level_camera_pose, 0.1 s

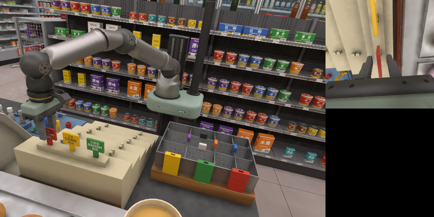R -332 391 541, 0 100 1, -24 0 -97, 32. Base. Camera 548, 5 43 90, 99 -11 0
R417598385500600501476500403032 B500500500

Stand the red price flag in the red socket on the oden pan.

R417598385500600501476500403000
